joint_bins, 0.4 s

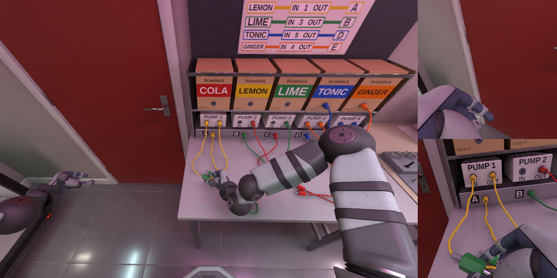R joints 107 19 49 128 32 62 46, 459 4 94, 29 73 -62, 89 -45 -10, 7, tips 14 25 105, 13 52 106, 6 37 56, -9 35 50. L joints 128 112 73 139 70 30 -2, 402 410 189, 53 -37 -77, -57 -82 0, 16, tips 13 -19 104, 13 -60 105, 6 -36 63, -8 -34 55. Torso joints 812. Base. Head 0 45. Camera 135 2 648, 71 0 -71, 0 -100 0

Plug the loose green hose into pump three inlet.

165 173 147 130 133 18 136 0 130 137 125 130 120 124 128 128 127 128 128 126 128 128 128 128 128 128 128 51 128 128 128 128 128 128 128 128 128 128 128 128 128 128 128 128 128 128
